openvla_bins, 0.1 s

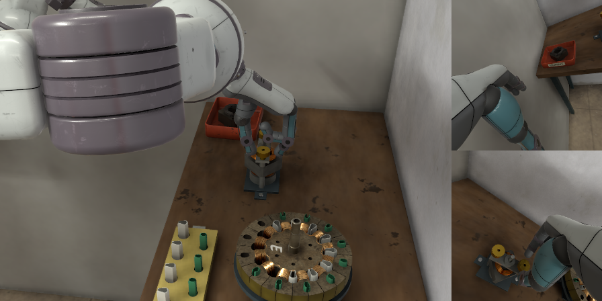R 77 -6 985, 0 83 56, 99 8 -11, 18, tips 20 30 153, 23 83 155, 9 55 92. L -270 -206 1219, 0 83 56, -89 26 -37, 119, tips 21 14 152, 30 -130 154, 6 -130 154. Base. Camera 652, 0 -83 -56

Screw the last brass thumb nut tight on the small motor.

128 127 128 128 128 128 36 129 129 128 128 128 128 128 128 128 128 128 128 128 128 128 255 128 128 128 128 128 128 128 128 128 128 128 128
